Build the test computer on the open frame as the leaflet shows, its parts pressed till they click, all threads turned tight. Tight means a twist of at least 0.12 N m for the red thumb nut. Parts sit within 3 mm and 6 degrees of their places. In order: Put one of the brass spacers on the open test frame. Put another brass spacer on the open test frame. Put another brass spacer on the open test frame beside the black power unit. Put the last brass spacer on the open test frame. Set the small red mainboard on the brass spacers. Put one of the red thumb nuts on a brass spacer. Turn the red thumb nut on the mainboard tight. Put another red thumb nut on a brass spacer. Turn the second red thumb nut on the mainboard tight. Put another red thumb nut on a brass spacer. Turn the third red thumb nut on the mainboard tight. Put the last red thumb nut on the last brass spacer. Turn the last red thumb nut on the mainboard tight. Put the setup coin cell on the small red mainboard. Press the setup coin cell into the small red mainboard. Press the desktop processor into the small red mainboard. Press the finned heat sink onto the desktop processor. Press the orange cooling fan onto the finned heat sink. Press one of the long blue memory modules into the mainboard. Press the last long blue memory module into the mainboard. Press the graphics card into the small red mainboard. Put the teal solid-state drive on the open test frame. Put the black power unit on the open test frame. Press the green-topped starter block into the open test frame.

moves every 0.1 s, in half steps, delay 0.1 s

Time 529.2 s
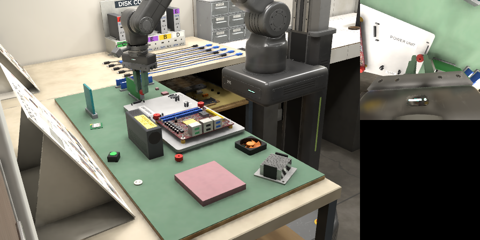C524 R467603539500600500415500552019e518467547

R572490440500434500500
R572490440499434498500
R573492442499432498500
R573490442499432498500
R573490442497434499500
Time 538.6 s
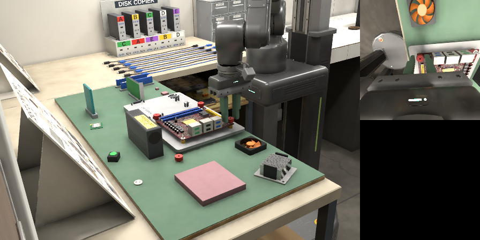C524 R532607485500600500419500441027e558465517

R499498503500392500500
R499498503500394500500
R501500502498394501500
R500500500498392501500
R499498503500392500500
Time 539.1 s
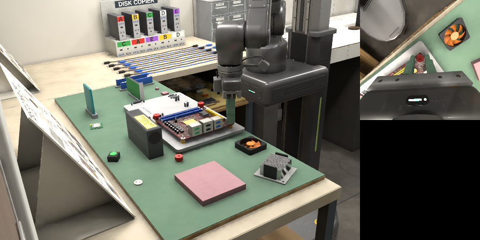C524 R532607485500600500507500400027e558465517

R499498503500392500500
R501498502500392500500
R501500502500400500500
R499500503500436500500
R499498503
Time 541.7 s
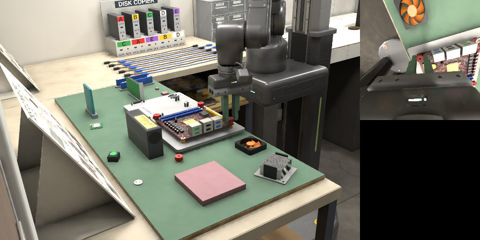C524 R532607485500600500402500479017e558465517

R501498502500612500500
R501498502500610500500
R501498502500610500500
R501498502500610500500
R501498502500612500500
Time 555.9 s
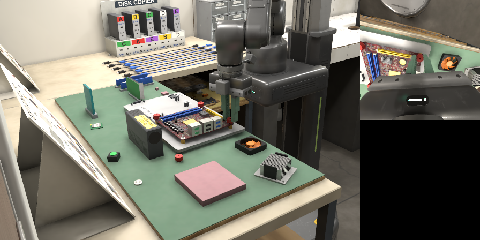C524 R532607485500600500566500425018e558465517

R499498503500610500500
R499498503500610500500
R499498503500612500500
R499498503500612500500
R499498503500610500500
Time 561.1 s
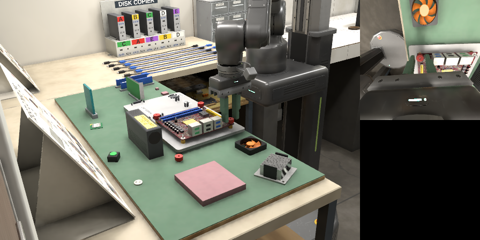C524 R532607485500600500422500437027e558465517

R499498503500390500500
R501500502500390500500
R501500502500390500500
R499498503500388500500
R499498503500388500500
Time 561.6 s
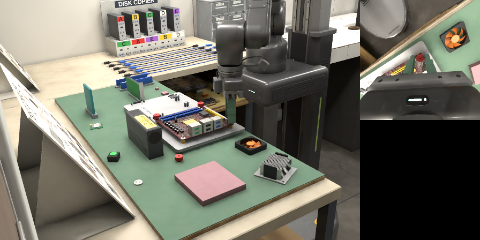C524 R532607485500600500514500401027e558465516

R501498502500390500500
R501500502500398500500
R499500503499436498500
R499498503499476498500
hold
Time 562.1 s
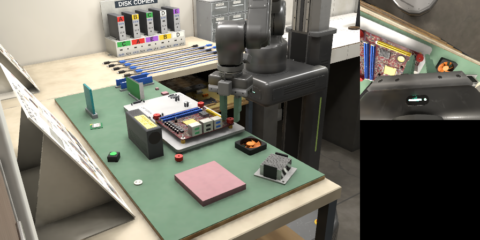C524 R532607485500600500586500450027e558465516

R501498502498500501473
hold
hold
hold
hold
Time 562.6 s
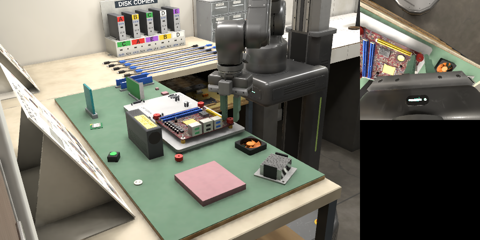C524 R532607485500600500588500452018e558465517

hold
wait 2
R499500503500546500500
R499500503500590500500
R501500502500606500500
R501500502500606500500
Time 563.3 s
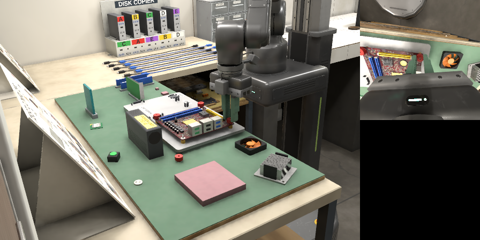C524 R532607485500600500559500419018e558465517

R499500503500606500500
R499500503500608500500
R499500503500608500500
R499500503500606500500
R499500503500606500500
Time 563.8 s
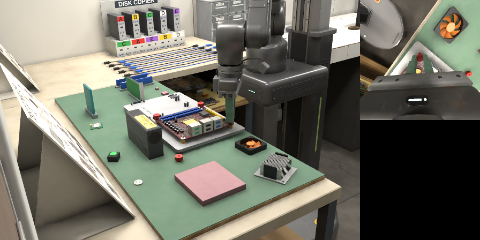C524 R532607485500600500464500407017e558465517

R499500503500608500500
R499498503500608500500
R499498503500606500500
R499498503500606500500
R499498503500608500500
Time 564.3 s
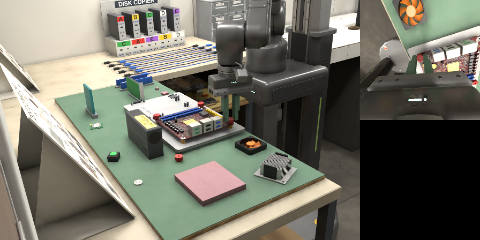C524 R532607485500600500402500481017e558465517

R499498503500608500500
R501498502500606500500
R501498502500606500500
R501498502500608500500
R501498502498608501500
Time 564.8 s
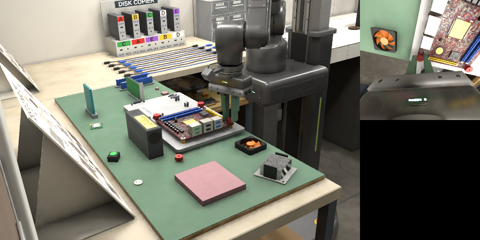C524 R532607485500600500431500572017e558465517

R501498502498608501500
R501498502500610500500
R501498502500610500500
R501498502500610500500
R499498503500612500500
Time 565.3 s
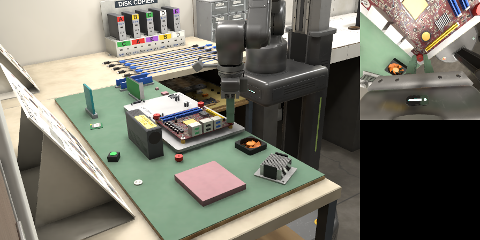C524 R532607485500600500533500595018e558465516

R499498503500612500500
R499498503500610500500
R501500502500608500500
R501500502500604500500
R499500503500578500500
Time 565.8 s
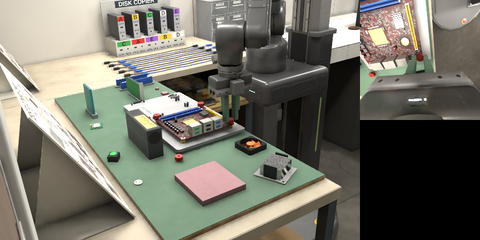C524 R532607485500600500595500532019e558465517

R499498503500544500500
R501498502500518500500
hold
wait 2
R501498502498500501510
R501498502498500501509
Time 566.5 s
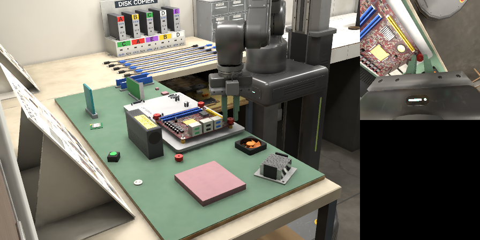C524 R532607485500600500600500503018e558465517

hold
hold
R499500503
hold
hold
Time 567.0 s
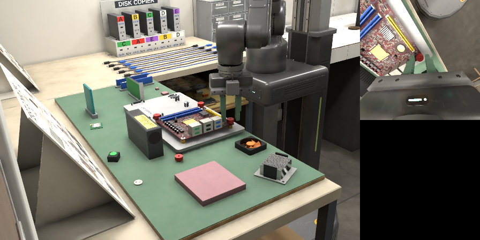C524 R532607485500600500600500503027e558465517

hold
R501498502500454500500
R501498502500408500500
R499498503500392500500
R499498503500398500500
R501498502500436500500
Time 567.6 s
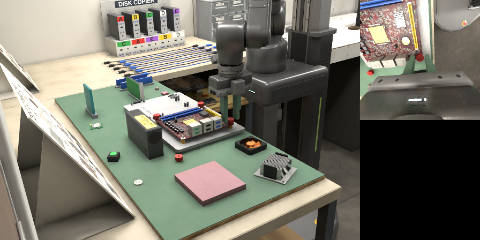C524 R532607485500600500584500554027e558465517

R501500502500476500500
hold
R499498503500500500473
hold
hold
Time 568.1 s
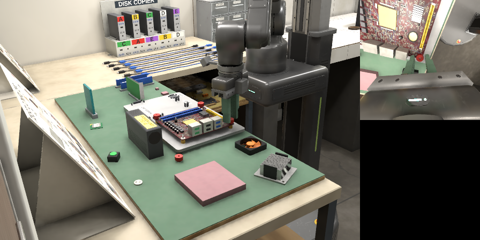C524 R532607485500600500565500576027e558465517

hold
hold
hold
R501500502500540500500
R501500502500574500500
R499500503500564500500
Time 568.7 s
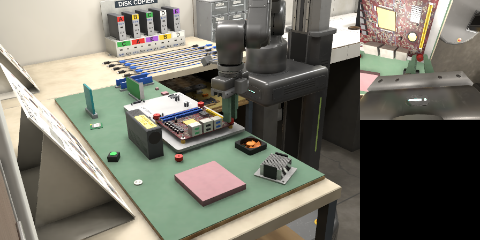C524 R532607485500600500573500568018e558465517

R499500503500540500500
R501500502500522500500
hold
hold
R501500502497502499510
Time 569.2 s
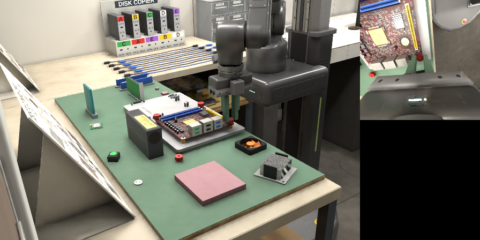C524 R532607485500600501591500541018e558465516

R499500503497502499509
R499500503500502500500
hold
R501498502
hold
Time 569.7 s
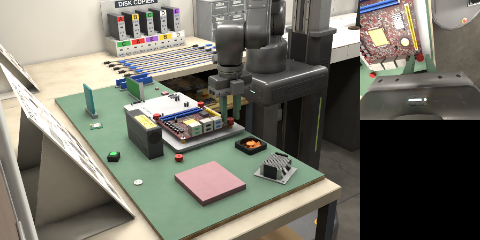C524 R532607485500600500591500541028e558465516

hold
hold
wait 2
R498486501
R497474499500498500500
R490464490500486500500
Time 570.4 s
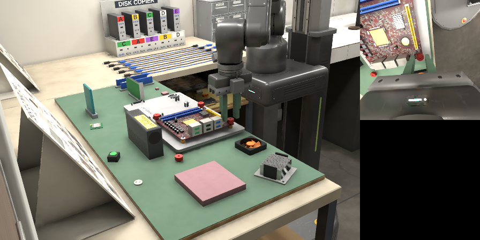C524 R532605485500600500591500541027e558465517

R479460480500472500500
R467468471500454500500
R461480465500440500509
R462490462500434500500
R463494464500432500500
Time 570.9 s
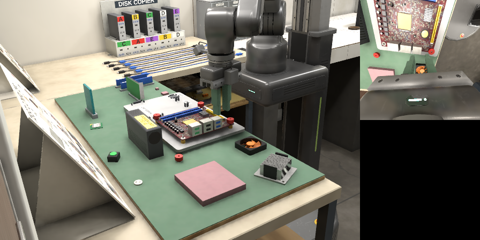C524 R524598477500600500569500572027e557463521

R465498467500430500500
R466500469500428500500
R469502470500428500500
R469502470498430501500
R467502471497430499500
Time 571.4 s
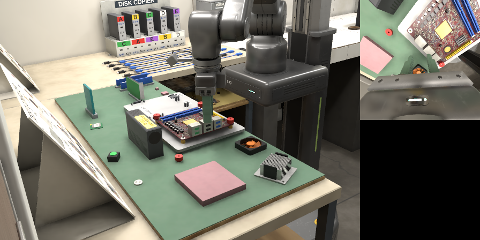C524 R515598468500600501510499600036e551468515

R467502471500430500500
R468502468500428500500
R467504466500428500500
R465506467500430500500
R464510465498432501500
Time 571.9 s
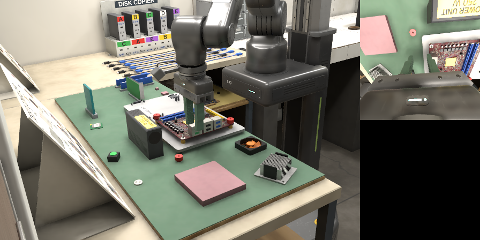C524 R505599458500600500446500584036e546473510

R464516465498436501500
R465520467500444500500
R472530475500458500500
R480536481498472501500
R490532490498484501500
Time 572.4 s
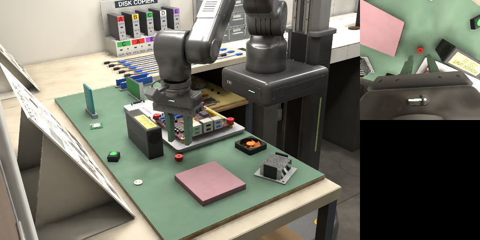C524 R496606449500600500412500547036e540483503

R496520498
hold
hold
hold
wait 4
R501510502
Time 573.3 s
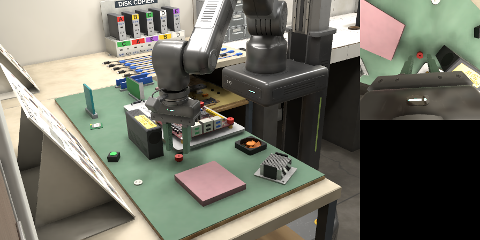C524 R496610448500600500410500543036e538486500

R501520502
R501520502
R502514503
R502508503
R499506503
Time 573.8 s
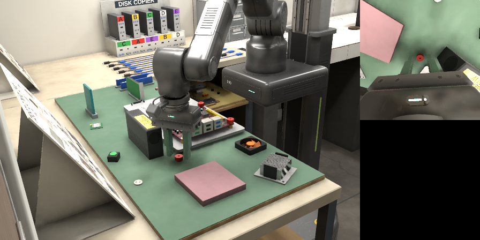C524 R496614448500600500410500543036e538489498

hold
hold
R501498502500500500464
hold
hold
hold
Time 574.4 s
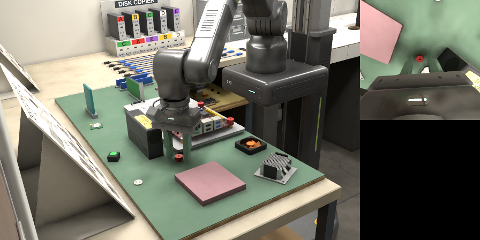C524 R496615448500600500410500543036e537489498

hold
hold
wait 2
R502488503
R502476503500498500500
R502464511500486500500
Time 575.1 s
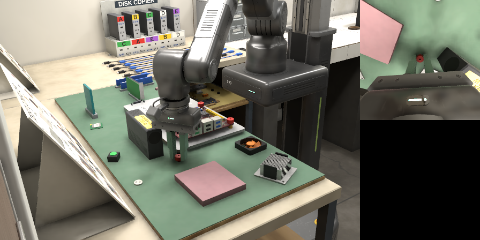C524 R496614448500600500410500543019e538489498

R503458517500474500500
R503460521500458500500
R504468523500446500500
R505474525500440500500
R505478525500436500500
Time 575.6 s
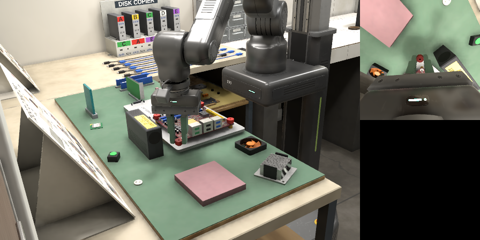C524 R496605452500600500401500514019e539482504

R505482525500434500500
R504484523500434500500
R504486523500436500500
R502486524500436500500
R503490526500436500500
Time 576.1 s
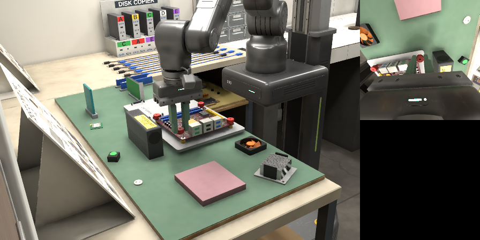C524 R497600458500600500411500455019e541477509

R505490525500440500500
R504496523500448500500
R502500520500456500500
R503510517500466500500
R503516514500476500500
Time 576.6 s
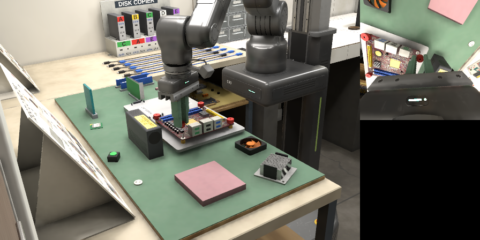C524 R498599464500600500446500416019e541474512

R503518510500488500500
R501514506500496500500
hold
R501500502
hold
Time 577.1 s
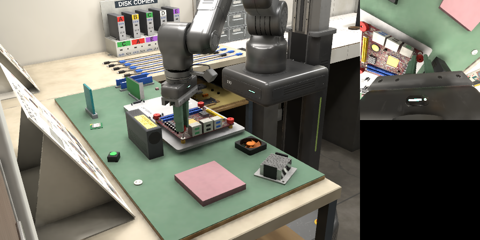C524 R499603466500600500456500410019e541475511

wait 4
R501504502
R501508502500498500500
R501510502
R501508502
R501510502
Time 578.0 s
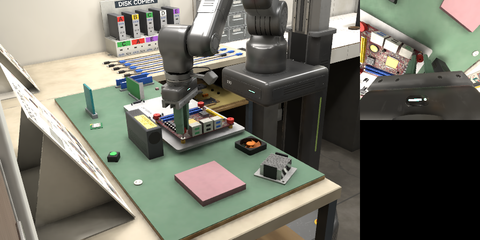C524 R499605466500600500456501410019e540476510

R499510503
R499508503
R502504503
R501500502
hold
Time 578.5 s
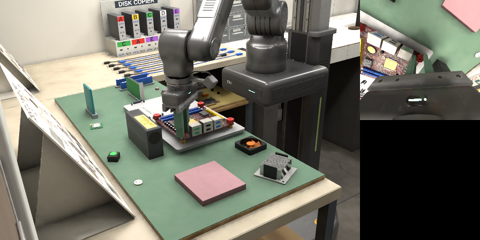C524 R499607466500600500456500410019e540477509

hold
R501502502498546501500
R501502502498592501500
R501502502500608500500
R501500502500610500500
R501500502500610500500
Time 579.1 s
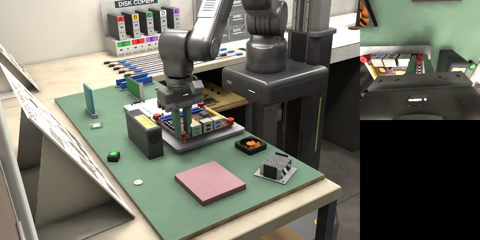C524 R498607466500600500412500453019e539477509

R502500503500610500500
R502500503500610500500
R502500503500610500500
R502500503500610500500
R502500503500610500500
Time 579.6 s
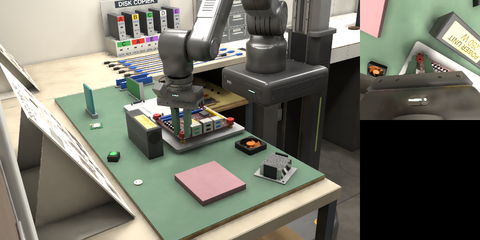C524 R498607466500600500415500552019e539477509

R502500503500608500500
R504500502500608500500
R504500502500610500500
R504500502500610500500
R503500501500608500500
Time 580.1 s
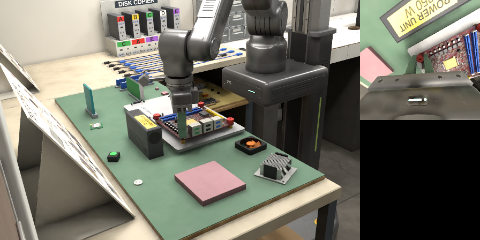C524 R498607466500600500501500600019e539477509

R503500501500608500500
R503500501500610500500
R503500501499610498500
R503500501499608498500
R503500501500608500500
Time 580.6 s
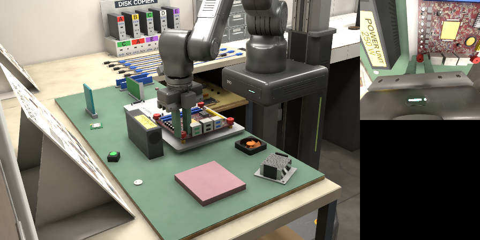C524 R498607466500600500586500551019e539477509

R503500501500610500500
R503500501499602498510
R503500501500564500504
hold
hold
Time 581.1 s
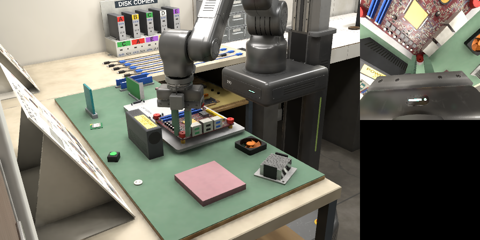C524 R498607466500600500597500474019e540477509

hold
hold
R498496501499484498500
R498496501499464498500
R499498503498436501500
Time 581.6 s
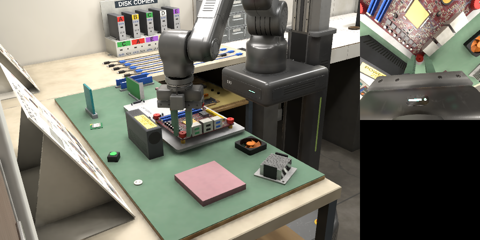C524 R498607466500600500599500483023e539477509

R500498504498410501500
R501498502500398500500
R501498502500394500500
R501498502500394500500
R499498503500396500500
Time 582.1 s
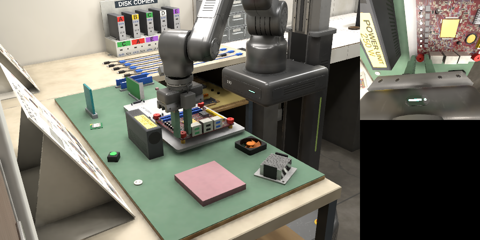C524 R498607466500600500576500564023e539477509

R499498503500396500500
R501498502500394500500
R501498502500394500500
R501498502500394500500
R502498503500396500500
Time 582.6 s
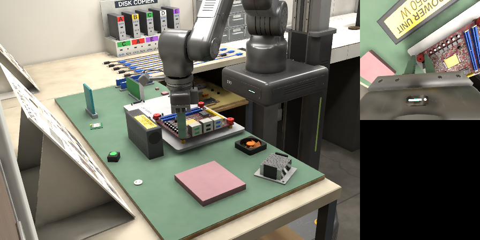C524 R498607466500600500488500599023e539477509

R502498503500396500500
R499498503500394500500
R499500503500394500500
R501500502500394500500
R501498502500396500500
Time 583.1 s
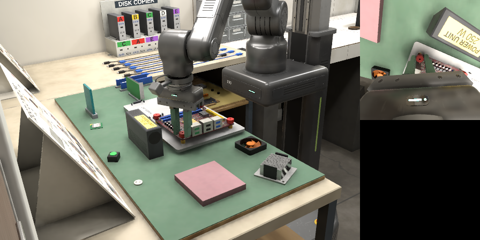C524 R498607466500600500410500544023e539477509

R501498502500396500500
R499498503500394500500
R501498502500394500500
R501498502500396500500
R501498502500396500500
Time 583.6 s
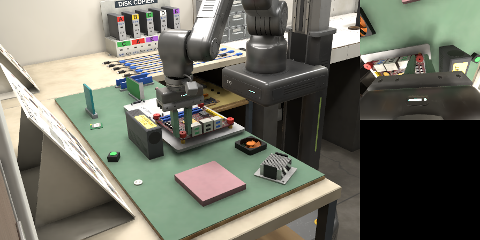C524 R498607466500600500419500441023e539477509

R500498504500394500500
R500498504500394500500
R501498502500394500500
R501498502500394500500
R501498502499396498500
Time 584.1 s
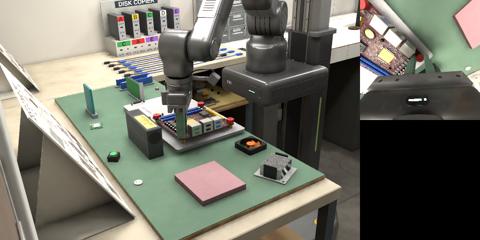C524 R498607466500600501495501400023e539477509

R501498502499396498500
R499500503498400501500
R502500503498422501500
R502498503500450500500
R501496502500476500500
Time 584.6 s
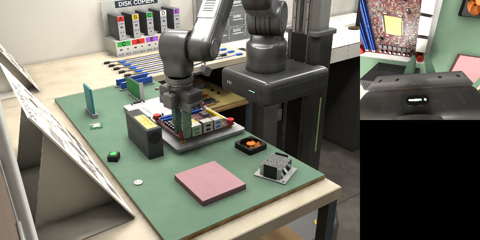C524 R498607466500600500572500430023e539477509

hold
hold
R501500502500502500477
hold
hold
hold
